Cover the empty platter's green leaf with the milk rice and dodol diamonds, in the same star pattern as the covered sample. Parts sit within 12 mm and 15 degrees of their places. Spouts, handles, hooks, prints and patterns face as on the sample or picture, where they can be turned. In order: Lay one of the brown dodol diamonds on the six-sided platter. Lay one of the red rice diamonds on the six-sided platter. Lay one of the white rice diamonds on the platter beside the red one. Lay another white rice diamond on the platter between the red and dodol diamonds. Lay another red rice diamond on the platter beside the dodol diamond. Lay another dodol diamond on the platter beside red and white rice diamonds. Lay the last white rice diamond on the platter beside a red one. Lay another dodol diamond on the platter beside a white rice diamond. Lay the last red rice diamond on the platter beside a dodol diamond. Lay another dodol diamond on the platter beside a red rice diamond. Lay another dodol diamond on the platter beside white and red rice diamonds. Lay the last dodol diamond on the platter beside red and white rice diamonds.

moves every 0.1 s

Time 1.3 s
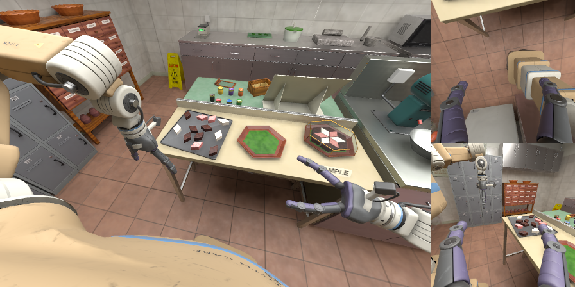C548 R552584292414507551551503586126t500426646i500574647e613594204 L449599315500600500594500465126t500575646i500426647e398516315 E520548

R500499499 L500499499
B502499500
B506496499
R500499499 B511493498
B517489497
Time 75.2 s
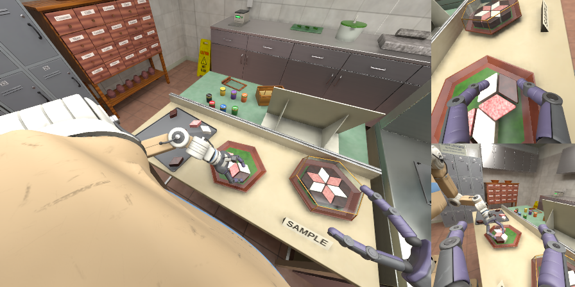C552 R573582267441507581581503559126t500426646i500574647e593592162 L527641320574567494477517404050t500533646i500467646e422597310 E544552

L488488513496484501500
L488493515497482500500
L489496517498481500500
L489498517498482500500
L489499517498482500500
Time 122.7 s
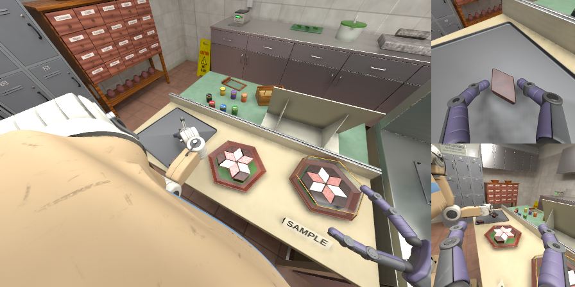C552 R573582267441507581581503558126t500426646i500574647e593592162 L455650387468564570591501541050t500534646i500467646e458609286 E544552

Lt500495500i500505500
hold
Lt500494500i500505500
Lt500494500i500505500
Lt500494500i500505500
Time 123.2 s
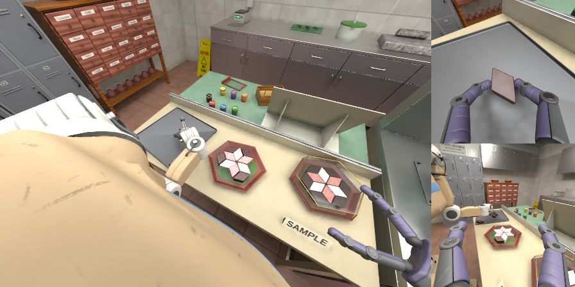C552 R573582267441507581581503559126t500426646i500574647e593592162 L455650387468564570591500541038t500527647i500472647e458609286 E544552

Lt500498499i500503499
Lt500496498i500508498
hold
Lt500494498i500508498
Lt500494499
hold
Lt500495499
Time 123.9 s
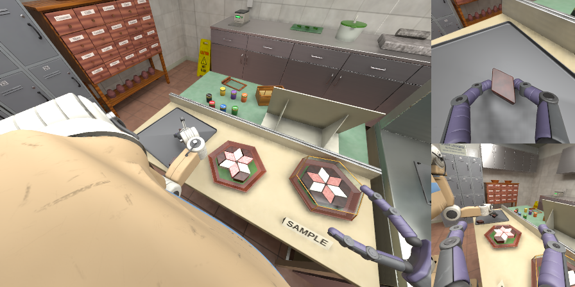C552 R573582267441507581581503559126t500426646i500574647e593592162 L455651387468564570591501541036t500526646i500473646e458609286 E544552

hold
L499497499
L499491499
L500483499
L505475496500502500500
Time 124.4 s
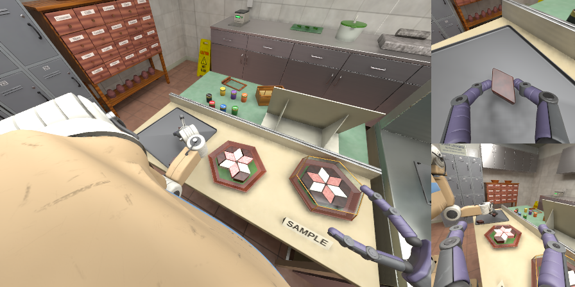C552 R573582267441507581581503559126t500426646i500574647e593592162 L455646386469564570591500541036t500526646i500473646e459609286 E544552

L511471491500505500500
L522478484500509500500e502500490
L533487477500513500500e500500481
L540494473500516500500e500500474
L543498471500517500500e498500473
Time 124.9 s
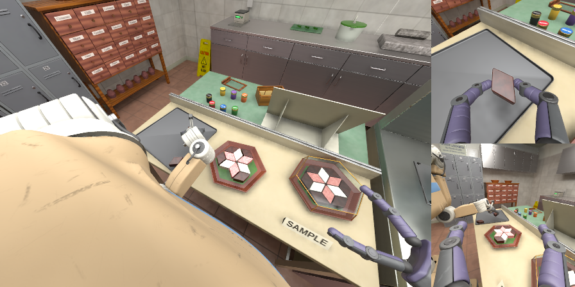C552 R573583267441507581581503559126t500426646i500574647e593592162 L472638375485564575598501519036t500526646i500473646e459609278 E544552

L544500470500518500500
L544500471500518500500
L545500470500518499500e487499486
L544500471500518499500e484500492
L544501471500519500500e490499491
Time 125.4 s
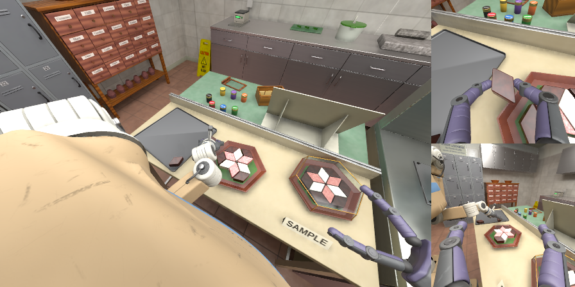C552 R573583267441507581581503559126t500426646i500574647e593592162 L498638359511564576599501485036t500526646i500473646e455608267 E544552

L544500471500519500500e496499490
L544500471500518499500e497499494
L545500471500518499500e494501505
L544500471500519500500e495502509
L543500472499519500500e500501505
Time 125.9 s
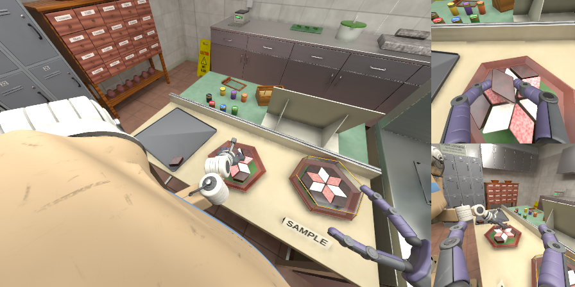C552 R573582267441507581581503559126t500426646i500574647e593592162 L523639343536564568588501452036t500526646i500473646e453608266 E544552

L544500472499519499500e504500503
L544499472500518499500e506500504
L539499474500516500500e507501506
L533499479500514500500e507501506
L524499485499511499500
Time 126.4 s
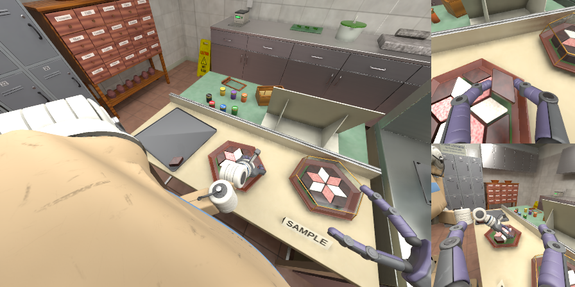C552 R573582267441507581581503558126t500426646i500574647e593592162 L545640329554565554570501429036t500526646i500473646e457608268 E544552

L515499490499507499500
L506499495
hold
L498498500500501500500
hold
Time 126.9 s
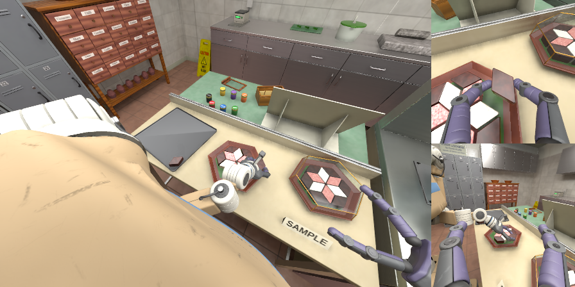C552 R573582267441507581581503559126t500426646i500574647e593592162 L548640327557565551567501425036t500526646i500473646e458608268 E544552

hold
hold
L499499500
L499502500
L499507500
L498512500
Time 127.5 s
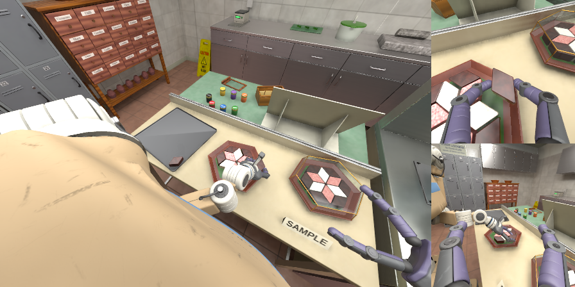C552 R573582267441507581581503558126t500426646i500574647e593592162 L548642327556565551567501426036t500526646i500473646e457608269 E544552

L498516500
L499516500500500499500
L499512500
L499507500t500498499i500504499
Lt500501500i500501500
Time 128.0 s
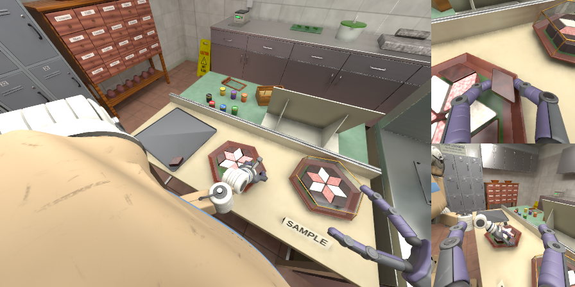C552 R573582267441507581581503559126t500426646i500574647e593592162 L548649327557564551567500426036t500526646i500473646e456609269 E544552

L498500500t500502500i500498500
Lt500504500i500496500
hold
hold
hold
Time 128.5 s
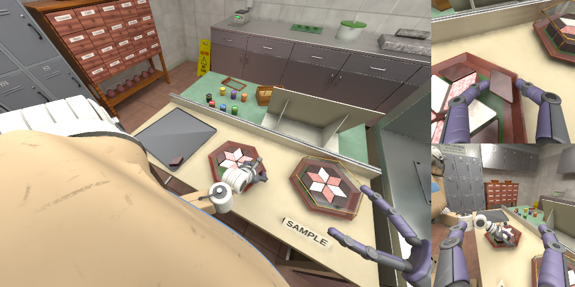C552 R573582267441507581581503558126t500426646i500574647e593592162 L548649327557564551567500426045t500530646i500468647e455609269 E544552

hold
L499497500503500502500t500503500i500498500
L500493499507500507500e511499504
L503492500510500510500i500498500e517499509
L506494503512500510500e522499513
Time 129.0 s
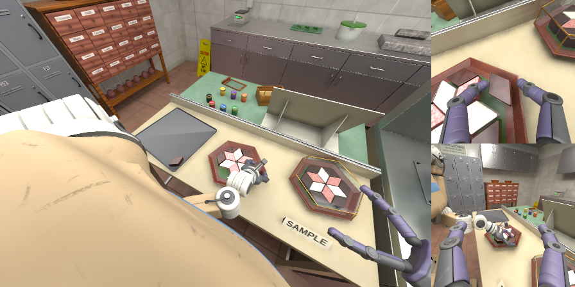C552 R573583267441507581581503558126t500426646i500574647e593592162 L549647327550564558566515426050t500533646i500466647e459608271 E544552

L503495505509500508500i500501500e516499512
L494497506504500504500e503500508
L488499506501500501500e493502504
L485499506e490502504
L485500506
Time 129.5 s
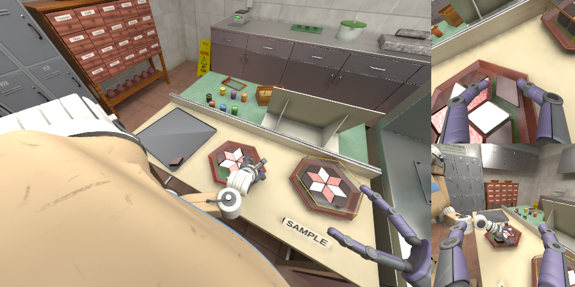C552 R573582267441507581581503559126t500426646i500574647e593593162 L545647331547563562565524427050t500533646i500467647e459609275 E544552

L487499506
L491499504
hold
hold
hold
L499492499499499499500
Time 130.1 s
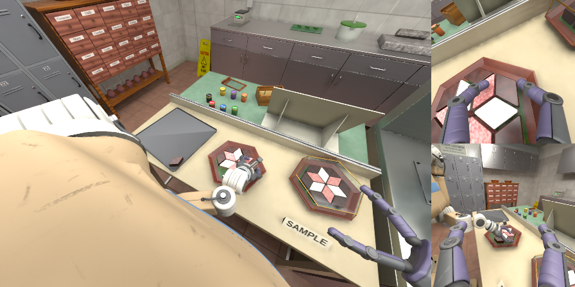C552 R573583267441507581581503559126t500426646i500574647e593592162 L542647332547563562565523428050t500533646i500467647e456609276 E544552

L497485498497499497500
L487482498495499496500
L474483499495497496500
L462487499496495496500
L454493500497494497500
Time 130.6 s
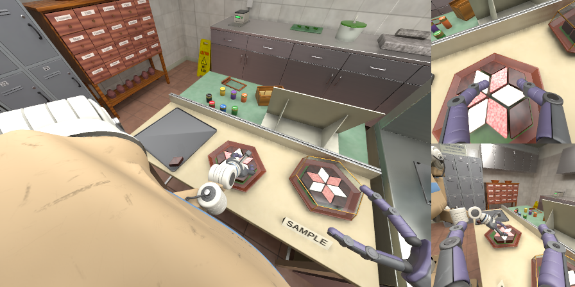C552 R573582267441507581581503559126t500426646i500574647e593592162 L530639331548564560570513430050t500533646i500467647e448609273 E544552

L451497501498494499500e461496498
L450499502498494499500e458493500
L448501502498494499500e455490499
L448501501498493499500e452486501
L448500501498493499500
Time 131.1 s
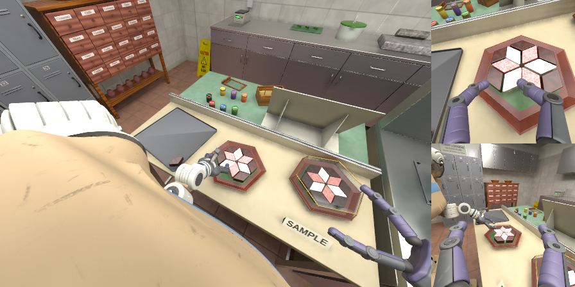C552 R573582267441507581581503559126t500426646i500574647e593593162 L503639332542566562578508438049t500533646i500467647e423604273 E544552

L449500501498494499500
L448501501499494499500
L448501501499494498500
L447500502498493498500
L449500501498493499500
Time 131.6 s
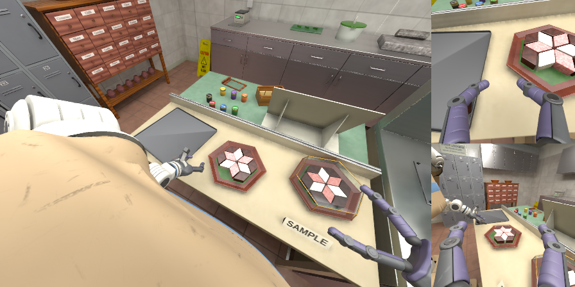C552 R573582267441507581581503559126t500426646i500574647e594592162 L475639333537567564585504447049t500533646i500467647e397586281 E544552

L449501501499494499500
L451500501499494499500
L457500501498494499500e483463526
L465500500499495499500e491472529
L473500500500497499500e497480526
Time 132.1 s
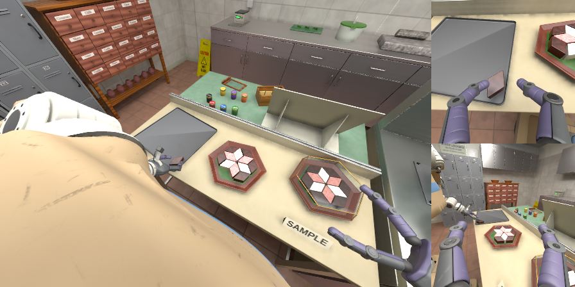C552 R573583267441507581581503559126t500426646i500574647e594592162 L452640333533568565589500455049t500533646i500467647e385564295 E544552

L482500500500497500500e500490519
L491499500e501497509
Le500500502
hold
L500499499
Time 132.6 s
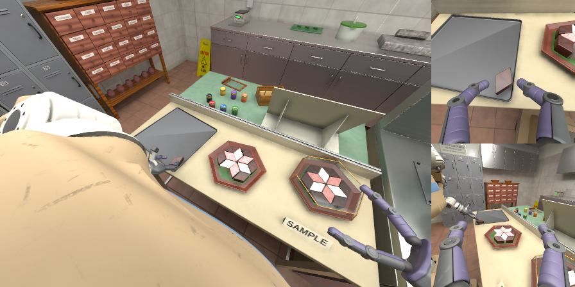C552 R573582267441507581581503558126t500426646i500574647e594592162 L448640334532568566590500456049t500533646i500467647e385561300 E544552

hold
hold
L500499499
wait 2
L503504504499499500500
L505510509497497501500e508510511
L506515511497496502500
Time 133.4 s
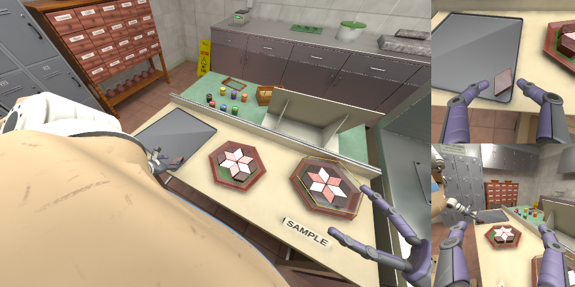C552 R573582267441507581581503558126t500426646i500574647e594592162 L450642336530570565591500459049t500533646i500467647e386564302 E544552

L506517511497496501500
L503517506
L501513501
L500507499499500501500
hold
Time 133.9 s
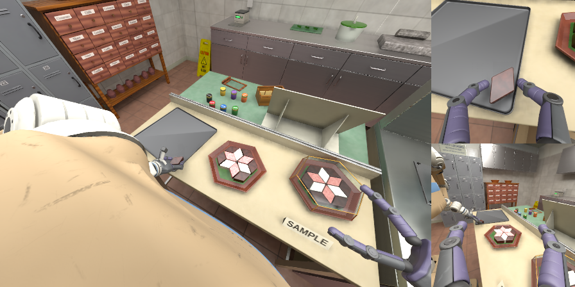C552 R573582267441507581581503558126t500426646i500574647e594592162 L451651339526572564593501462049t500533646i500467647e389569302 E544552

hold
Lt500495500i500505500
hold
Li500505500
Lt500496500i500505500
